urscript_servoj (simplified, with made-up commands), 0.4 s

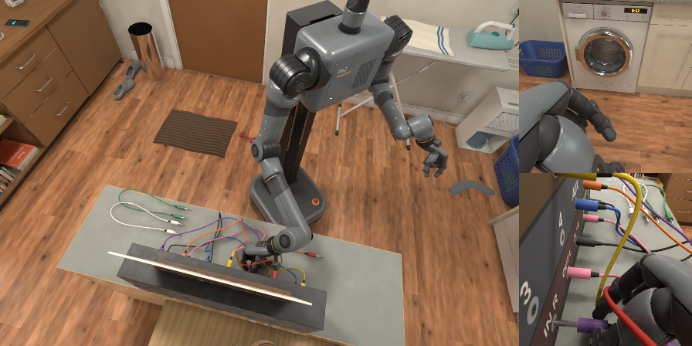R joints 0 16 7 82 -22 -96 152, 401 -547 43, 30 -35 -88, -87 -49 -10, 2, tips 17 33 123, 24 58 125, 6 45 64, -13 42 58. L joints -13 25 -26 125 -19 -80 115, 482 239 167, 48 -30 -83, -35 -93 14, 12, tips 17 -27 123, 25 -66 125, 6 -44 75, -13 -40 67. Torso joints 797. Base. Camera 594 -684 1076, -43 31 -85, 52 85 5
right: servoj([-0.0022, 0.2797, 0.1190, 1.4317, -0.3839, -1.6800, 2.6582])
right: rq_move(250)
right: set_thumb([0.017, 0.033, 0.123])
right: set_index([0.024, 0.058, 0.125])
right: set_middle([0.006, 0.045, 0.064])
right: set_ring([-0.013, 0.042, 0.058])
left: servoj([-0.2204, 0.4364, -0.4615, 2.1900, -0.3377, -1.4032, 2.0004])
left: rq_move(224)
left: set_thumb([0.017, -0.027, 0.123])
left: set_index([0.025, -0.066, 0.125])
left: set_middle([0.006, -0.044, 0.075])
left: set_ring([-0.013, -0.040, 0.067])
set_torso([0.797])
set_base([0.000, 0.000, 0.0000])

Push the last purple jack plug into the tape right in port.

right: servoj([0.0228, 0.2911, 0.1240, 1.3929, -0.3757, -1.6663, 2.6570])
right: rq_move(255)
right: set_thumb([0.018, 0.039, 0.122])
right: set_index([0.024, 0.052, 0.123])
right: set_middle([0.006, 0.045, 0.065])
left: servoj([-0.2193, 0.4358, -0.4622, 2.1893, -0.3383, -1.4041, 2.0005])
left: set_thumb([0.017, -0.026, 0.123])
left: set_middle([0.006, -0.044, 0.074])
set_base([0.000, 0.000, -0.0001])
